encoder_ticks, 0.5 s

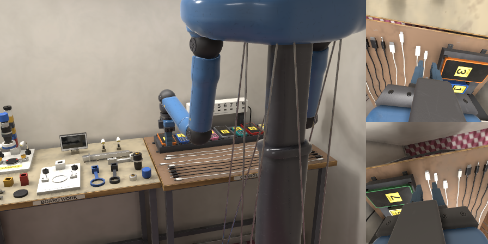R joints 25 8 101 0 -109 65, 445 -381 899, 0 0 -100, -100 -1 0, 26. L joints 11 4 105 0 -109 76, 450 289 895, 1 0 -100, 100 -4 1, 21. Torso joints 744. Base. Camera -1217 629 1608, 91 -23 -34, -25 -97 -3
2327,2141,3195,2052,808,2789,26,2176,2095,3242,2047,811,2917,21,744,0,0,2048

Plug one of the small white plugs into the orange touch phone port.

2340,2135,3184,2051,824,2786,26,2186,2085,3248,2047,815,2927,21,744,0,0,2048
